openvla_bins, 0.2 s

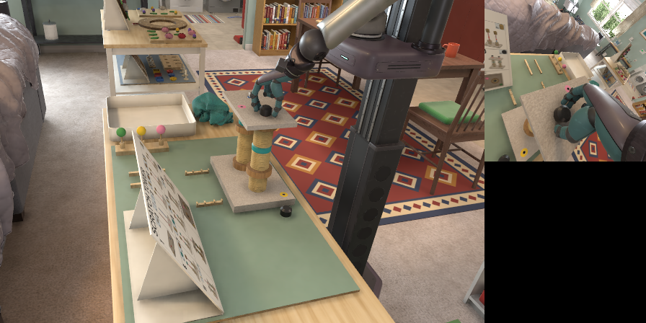R 69 -149 1163, -7 86 51, -78 -37 51, 44, tips 15 17 124, 24 76 125, 6 76 125, -10 40 66, -22 39 59. Base. Camera 773, 8 -86 -51

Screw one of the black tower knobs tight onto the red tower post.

127 128 128 135 58 86 116 128 128 128 128 128 128 128 128 128 128 128 128 128 128 128 128 128 128
